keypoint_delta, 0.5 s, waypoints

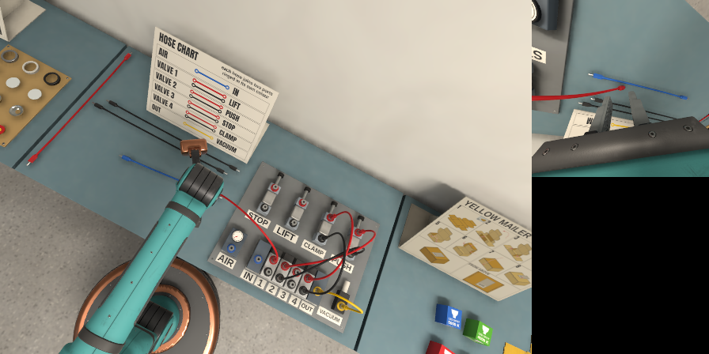R -67 823 217, -10 97 22, -98 -6 -19, 30. Base. Camera 961, 16 94 31, 99 -17 0

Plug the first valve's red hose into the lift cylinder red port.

R465555589467501506494503443 B500500500
